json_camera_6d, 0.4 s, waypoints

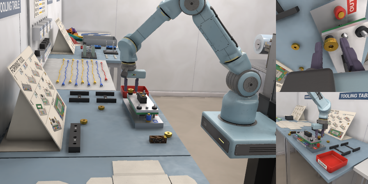R -49 -16 1469, -6 96 27, 100 4 9, 35. Base. Camera 480, 7 -96 -27
{"arm": {"position": [-0.049, -0.016, 1.469], "rotation": [-0.075, -0.279, 0.957, 0.995, 0.042, 0.090], "gripper": 0.035}, "base": [0.000, 0.000, 0.000]}

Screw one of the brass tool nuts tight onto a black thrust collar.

{"arm": {"position": [-0.041, -0.011, 1.456], "rotation": [-0.833, -0.201, 0.516, 0.550, -0.195, 0.812], "gripper": 0.034}, "base": [0.000, 0.000, 0.000]}
